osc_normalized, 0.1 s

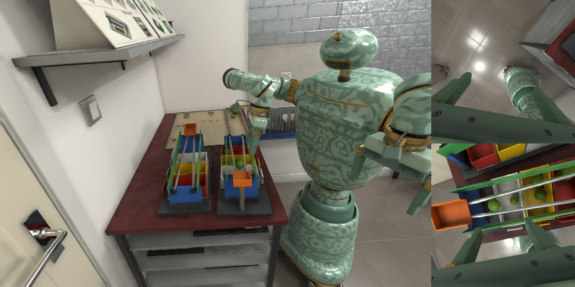R 471 -52 200, 21 -1 -98, -45 -89 -9, 75. L 384 331 249, 1 0 -100, 0 -100 0, 110. Base. Camera 848 488 592, -35 -79 -50, -90 43 -6

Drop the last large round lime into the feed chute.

[-0.015, -0.069, -0.012, 0.000, 0.000, 0.000, -0.37, 0.000, 0.000, 0.000, 0.000, 0.000, 0.000, -1.00, 0.000, 0.000, 0.000]
